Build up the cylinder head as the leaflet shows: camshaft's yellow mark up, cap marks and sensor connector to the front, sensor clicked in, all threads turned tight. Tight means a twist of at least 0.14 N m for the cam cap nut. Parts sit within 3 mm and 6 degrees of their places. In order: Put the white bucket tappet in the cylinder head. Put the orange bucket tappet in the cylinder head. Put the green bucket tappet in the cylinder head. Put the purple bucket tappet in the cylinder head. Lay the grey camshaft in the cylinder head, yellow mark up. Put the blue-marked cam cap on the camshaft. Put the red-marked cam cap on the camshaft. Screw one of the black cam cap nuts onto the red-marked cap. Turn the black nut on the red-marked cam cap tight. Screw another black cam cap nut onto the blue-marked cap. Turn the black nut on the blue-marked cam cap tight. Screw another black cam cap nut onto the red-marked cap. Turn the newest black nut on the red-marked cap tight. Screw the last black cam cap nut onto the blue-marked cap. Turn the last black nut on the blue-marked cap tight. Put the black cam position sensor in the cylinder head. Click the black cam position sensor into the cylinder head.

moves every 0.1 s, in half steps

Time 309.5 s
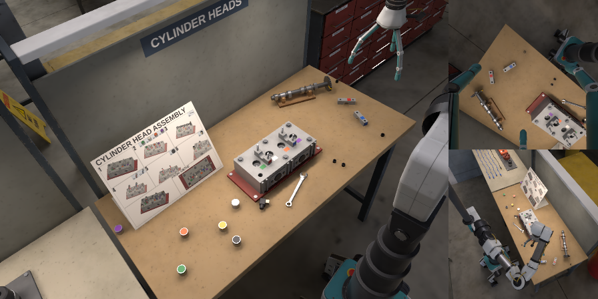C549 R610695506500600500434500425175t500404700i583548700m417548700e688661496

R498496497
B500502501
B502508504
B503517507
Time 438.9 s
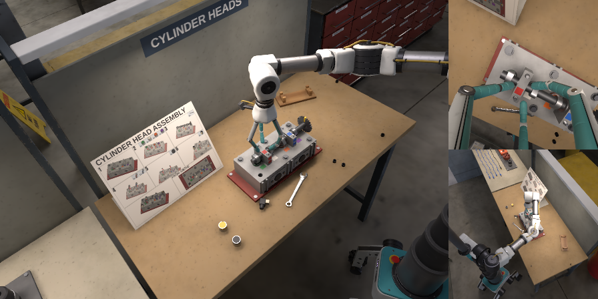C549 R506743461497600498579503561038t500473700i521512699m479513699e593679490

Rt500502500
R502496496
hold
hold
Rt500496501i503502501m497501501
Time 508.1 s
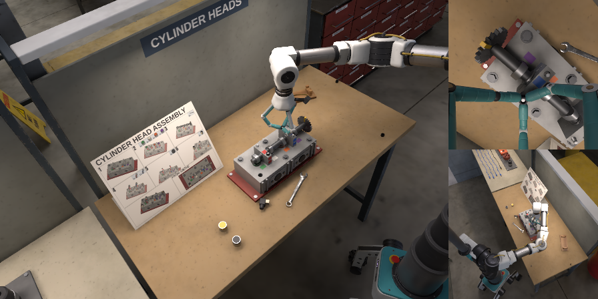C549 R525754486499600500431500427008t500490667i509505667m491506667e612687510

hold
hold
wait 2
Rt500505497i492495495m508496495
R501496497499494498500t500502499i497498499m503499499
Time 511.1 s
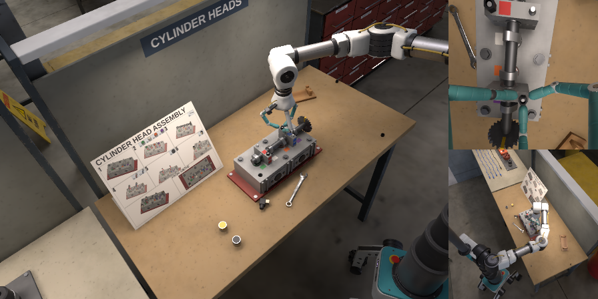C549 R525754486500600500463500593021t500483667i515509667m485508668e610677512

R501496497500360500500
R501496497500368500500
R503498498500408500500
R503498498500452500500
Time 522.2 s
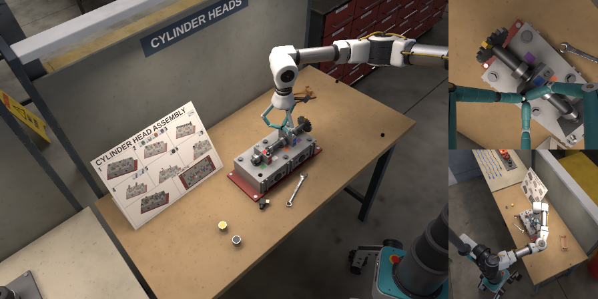C549 R525754487499600500438500422008t500491665i511504667m494509666e611686510

hold
hold
R500500496500492500500t500509496i484494491m513491491
R500498496500486500500t500499500i499500500m501500500
R501498497502486499500i500500501m500501500
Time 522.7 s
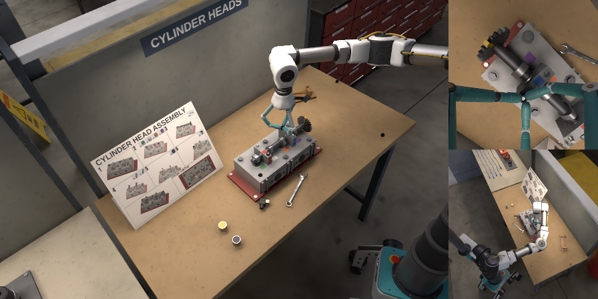C549 R525753486500600500442500419008t500491666i511504668m494509667e611686510

R501500497t500498500i501501500m499501500
Rt500498500i502502500m497501500
R501498497500500500500t500497500i503502500m497501500
Rt500493501i504503500m494501500
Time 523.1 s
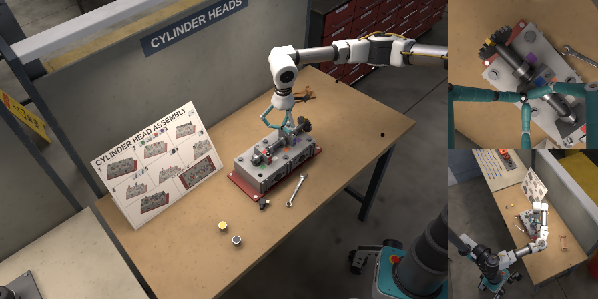C549 R525754486500600500443500418015t500488665i514506668m491510667e611686510

Rt500493502m494500501
R503496498t500496502i501502500m495499501
R503486498t500498501i501502500m496500501
R506474503500498500500m497500500
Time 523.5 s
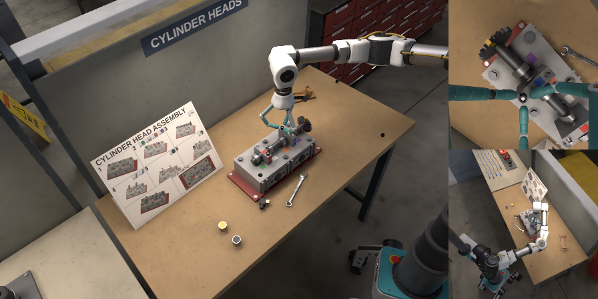C549 R525753486500600500443500418024t500481667i516509668m484510668e611686510

R521470525500490500500t500499500
R542474554500480500500
R568484588500468500500
R586492610500458500500
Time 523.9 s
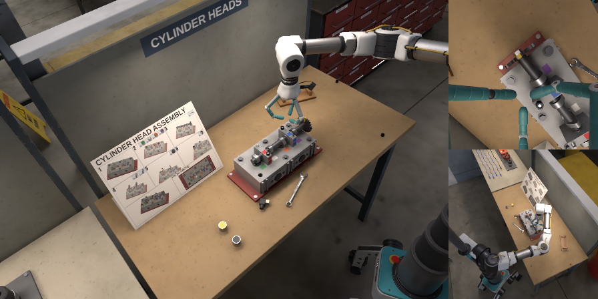C549 R533749497500600500455500411026t500481667i516509668m483510667e618684517

R593502624500454500500
R595510628500452500500
R595518628500452500500
R596526625502452499500
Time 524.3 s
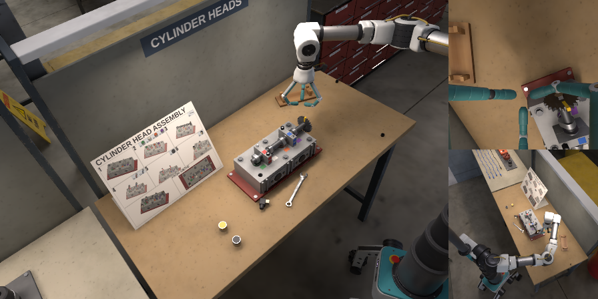C549 R549752520499600500482500402026t500481667i516509668m483510667e636682528

R595532623502452499500
R594540621502450499500
R592544622500450500500
R592546622500452500500
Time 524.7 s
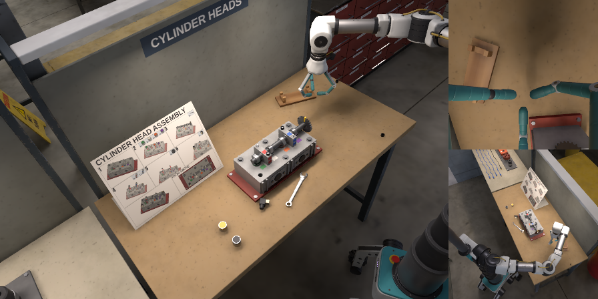C549 R565759542500600500512500401026t500481667i516509668m483510667e653682534

R592546622500452500500
R594548621502452499500
R592548622502452499500
R592548622502452499500
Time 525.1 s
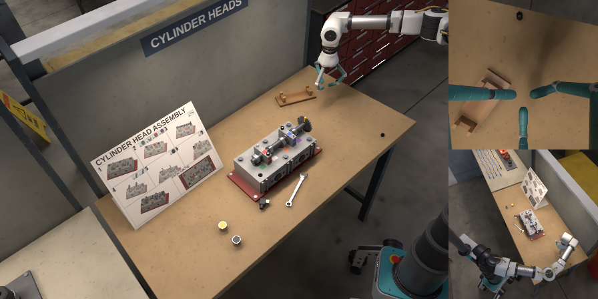C549 R581768564500600500540500408026t500481667i516509668m483510667e665681536

R591546621501452502500
R590544619501452502500
R584540607503456501500
R569534589503462501500
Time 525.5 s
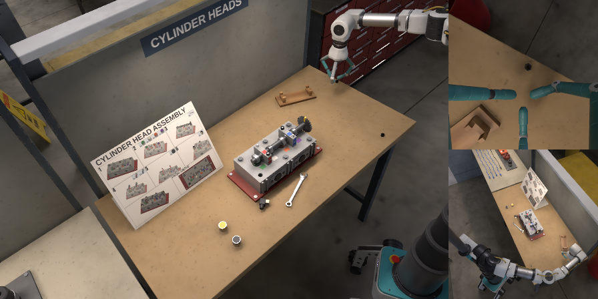C549 R596776584500600499563500423026t500481667i516509668m483510667e670682536

R550524564503472501500
R534514540502482499500
R518506520
hold
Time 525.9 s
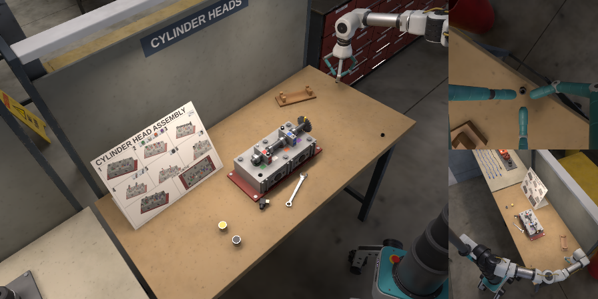C549 R602779592500600500571500430026t500481667i516509668m483510667e669683536

hold
hold
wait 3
R502494495
hold
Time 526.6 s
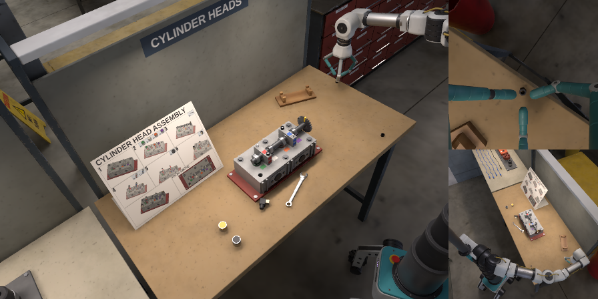C549 R602779592500600500571500430026t500481667i516509668m483510667e669683536

hold
hold
R501504497501490502500
R501512497501482502500
R501524497500482500500
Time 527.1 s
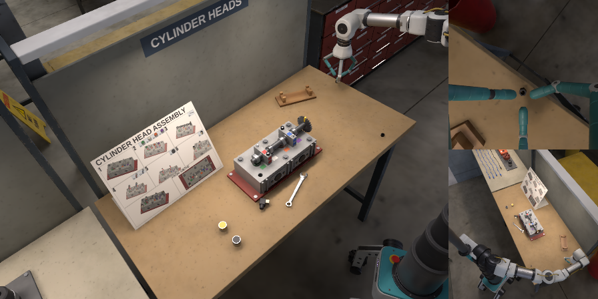C549 R602780592500600500574500433026t500481667i516509668m483510667e669684536

R501532497500486500500
R501536497
R502530499
R502518496
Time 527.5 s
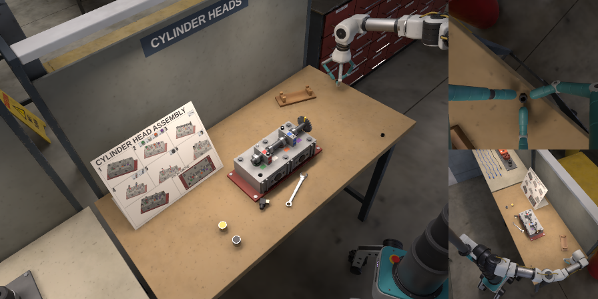C549 R602787592500600500578500438026t500481667i516509668m483510667e667687535

R502506496
hold
hold
hold
Rt500505500i495497499m504497500
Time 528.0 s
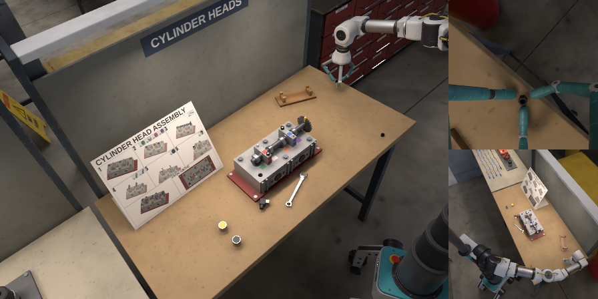C549 R602788592500600500578500438025t500481667i516509668m483510667e666687534

hold
Rt500505500i495497500m504498500
Rt500505500i496498500m504498500
Rt500505500i496498500m504498500
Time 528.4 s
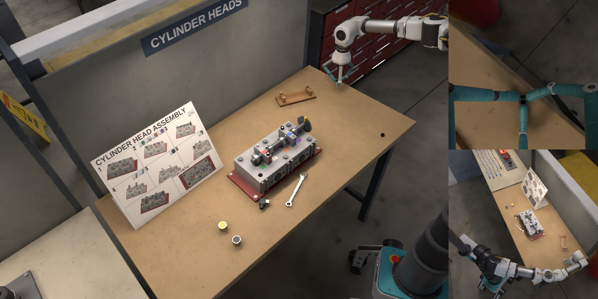C549 R602788592500600500578500438011t500489668i510506668m489507668e666687534

Rt500505500i496498500m504498500
Rt500502498i498498498m502499498
Rt500505496i493496495m507496495
Rt500508494i489494493m511494493
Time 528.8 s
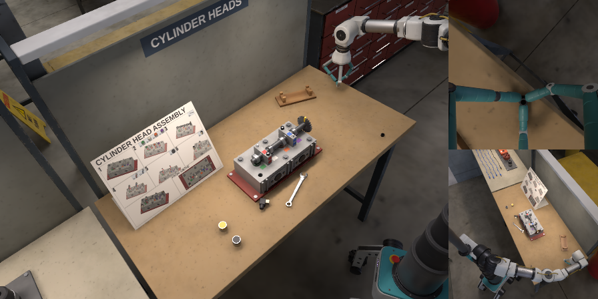C549 R602788592500600500578500438009t500490667i509505667m490506667e666687534

Rm511494494
R501490497i490494494
R500478496
R490464483500490500500
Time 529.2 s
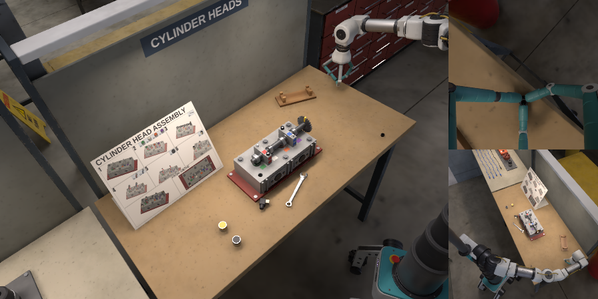C549 R602786592500600500579500438008t500491666i509505667m490506667e667687535

R471454457500470500500
R447452427500444500500
R422452399500420500500
R411452383500408500500
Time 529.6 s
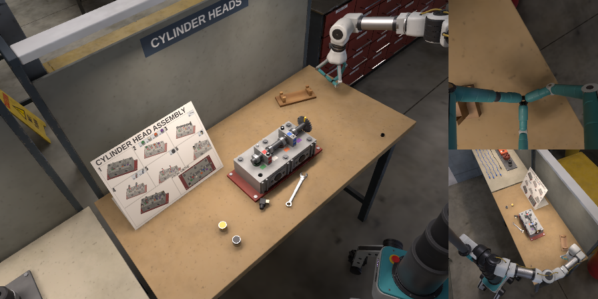C549 R592778580500600500595501469008t500491666i509505667m490506667e668684536

R403452373500402500500
R402452372500400500500
R402452372499398498500
R402452372499398498500
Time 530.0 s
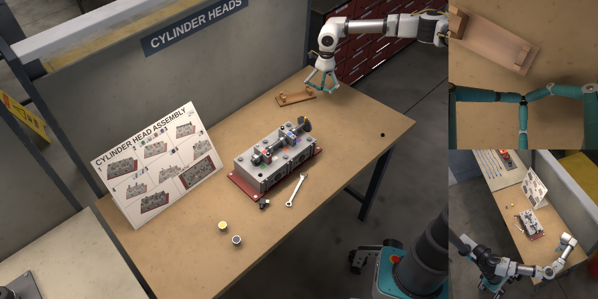C549 R574771558500600500596500529008t500491666i509505667m490506667e662683535

R402454372499398498500
R402454372500398500500
R400454373498400501500
R400452373498400501500
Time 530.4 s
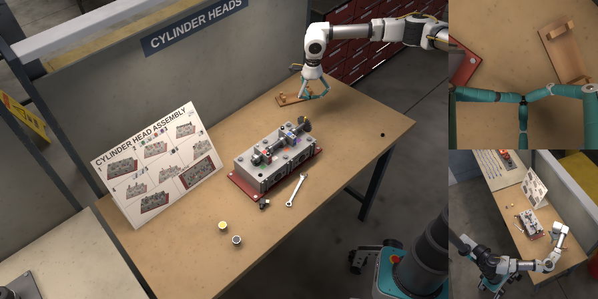C549 R557763536500600500561500579008t500491666i509505667m490506667e648683532

R403454373500400500500
R403454373500398500500
R403452373500398500500t500506497i489494493m511495494
R401452374500398500500
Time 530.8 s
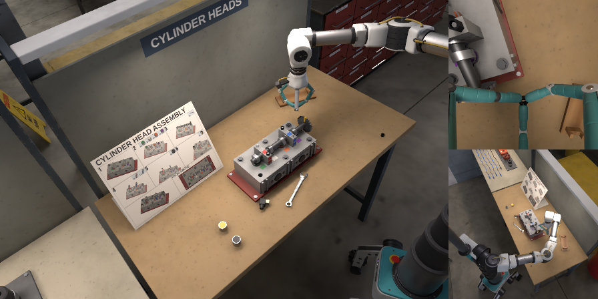C549 R539755514500600500504500600008t500491666i509505667m490506667e630682525

R402454372501398502500
R402458372501398502500
R401462370501398502500
R399472371501398502500
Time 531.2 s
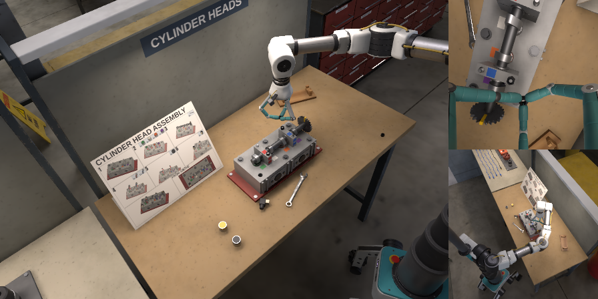C549 R522749492500600500445500584008t500491666i509505667m490506667e611678513

R399482371501398502500
R406494379501402502500
R417500391501414502500
R436506412501432502500
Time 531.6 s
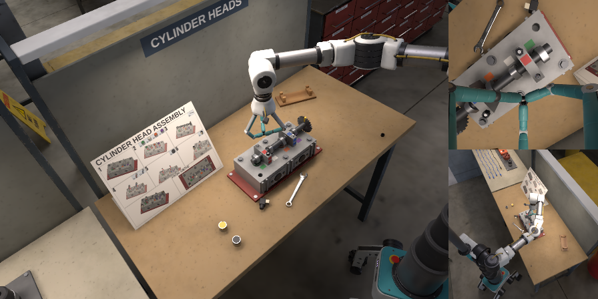C549 R505748472500600500409500541008t500491666i509505667m490506667e594675494

R456504438501452502500
R475504464501470502500
R488500484
hold
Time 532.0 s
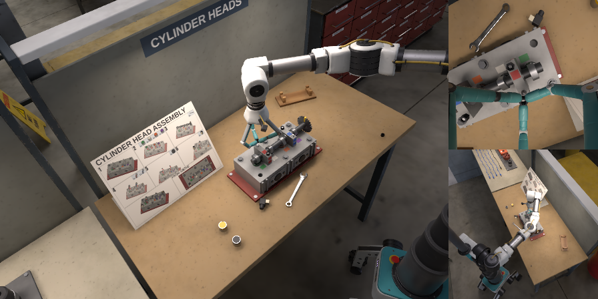C549 R500749466500600500403500524008t500491666i509505667m490506667e589674484

hold
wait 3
R503498498
R505500497
hold
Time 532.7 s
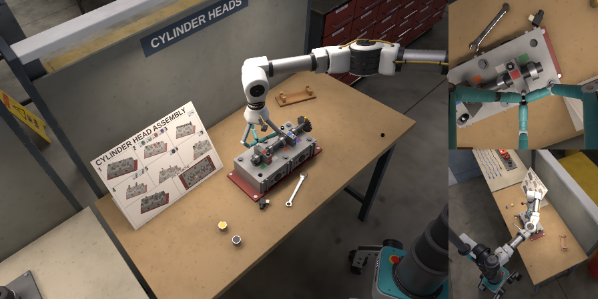C549 R500749466499600500403499524008t500491666i509505667m490506667e589674484

hold
hold
R501502497500492500500t500506498m512495493
R502508496500484500500
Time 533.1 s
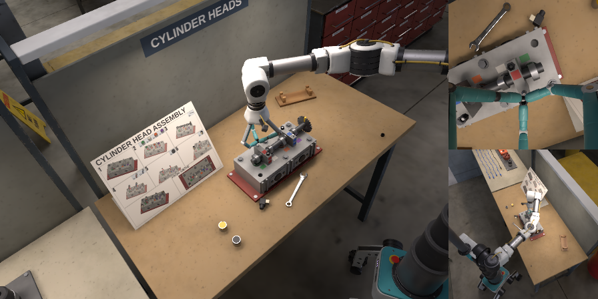C549 R501750466499600500402499522008t500491666i509505667m490506667e589674485

R502514495500478500500
R502516495500478500500
R502516495500484500500
R502514496
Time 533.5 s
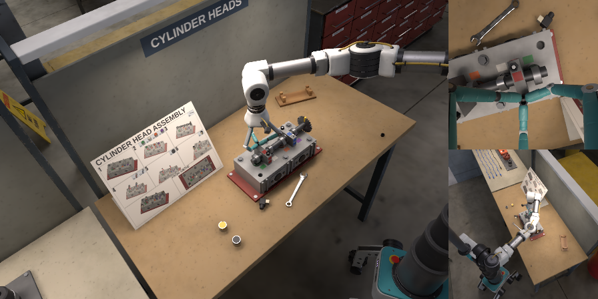C549 R501753465500600500401500511008t500490667i509505667m490506667e589676484

R502508496
hold
hold
R503500498502512499500
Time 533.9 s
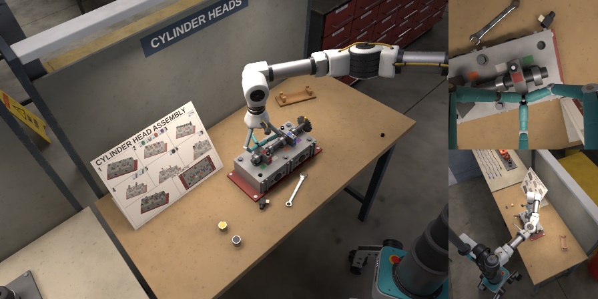C549 R500754465500600500401500511008t500491667i509506667m490506666e589676484

R503500498502526499500
R503500498500550500500
R503500498500574500500t500505497i490493493m511495494
R503500498500604500500
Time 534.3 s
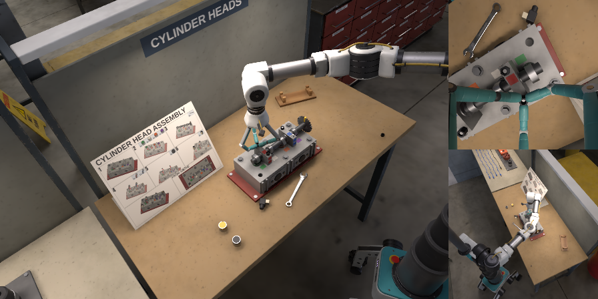C549 R500754465500600500409500542008t500490667i509506666m490507666e589676483

R503500498500626500500
R503498498500638500500
R503498498501644502500
R503498498500646500500
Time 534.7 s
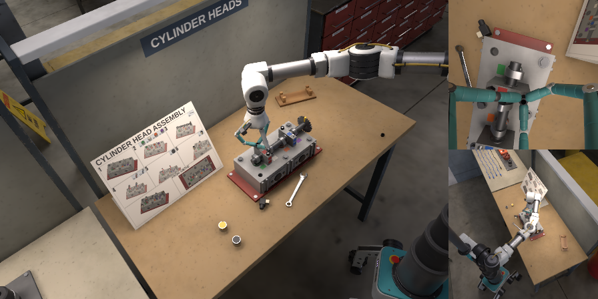C549 R500754465500600500468500595008t500490667i509505666m491506666e588676483

R505498497500646500500
R504498495500644500500
R504498495501644502500
R504498495501646502500
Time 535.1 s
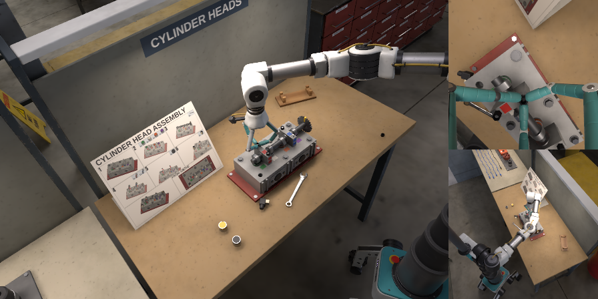C549 R500754466500600500552500586009t500490667i510505666m491506666e588677483

R504498495500646500500t500506497i489495494m509495495
R504498495500646500500
R504498495500646500500e498510492
R504498495500644500500
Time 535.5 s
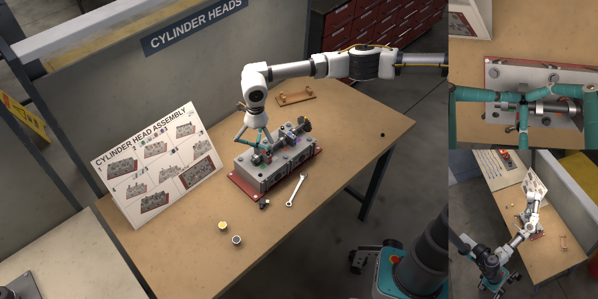C549 R500754466501600500599500515008t500490667i510505666m491506666e588677482

R504498495500644500500
R504498495500644500500
R504498495503646501500
R504498495503646501500
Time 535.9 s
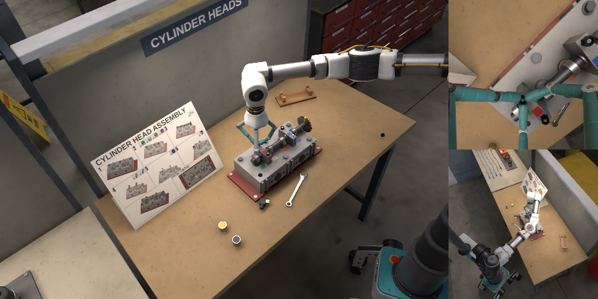C549 R500754466501600500576500435008t500489667i509505666m490505666e589678482

R502498496500646500500
R502498496500646500500
R502498496500646500500
R502498496500644500500
